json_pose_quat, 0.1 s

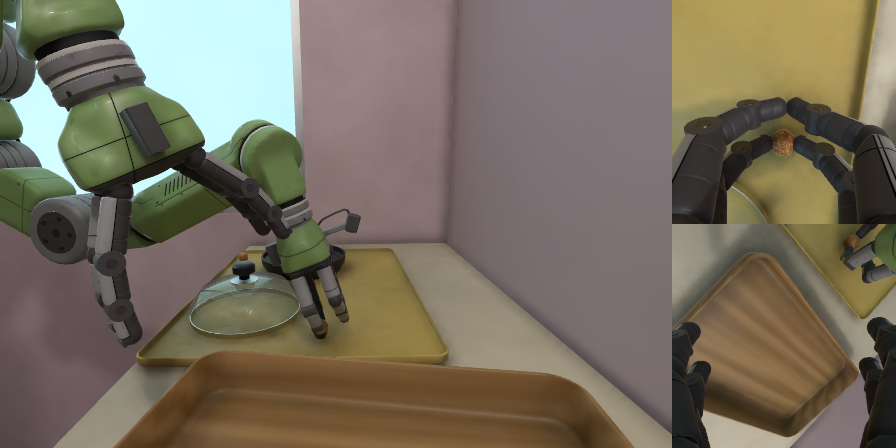R 425 -124 177, 35 13 -93, 80 47 37, 126, tips 18 -74 147, 18 74 147, -18 74 147, -18 -74 147. L 568 37 35, 32 -5 -95, -14 -99 0, 0, tips 18 9 143, 18 -6 142, -18 -17 146, -18 16 146. Base. Camera 476 -438 272, 21 96 -20, 98 -21 -2
{"right": {"position": [0.425, -0.124, 0.177], "rotation": [0.122, 0.491, 0.850, 0.147], "gripper": 0.126, "thumb": [0.018, -0.074, 0.147], "index": [0.018, 0.074, 0.147], "middle": [-0.018, 0.074, 0.147], "ring": [-0.018, -0.074, 0.147]}, "left": {"position": [0.568, 0.037, 0.035], "rotation": [0.014, 0.984, -0.071, 0.164], "gripper": 0.000, "thumb": [0.018, 0.009, 0.143], "index": [0.018, -0.006, 0.142], "middle": [-0.018, -0.017, 0.146], "ring": [-0.018, 0.016, 0.146]}, "base": [0.000, 0.000, 0.000]}

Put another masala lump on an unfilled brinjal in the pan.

{"left": {"position": [0.568, 0.038, 0.037], "thumb": [0.018, 0.008, 0.143], "index": [0.018, -0.004, 0.142], "middle": [-0.018, -0.003, 0.141], "ring": [-0.018, 0.002, 0.141]}}
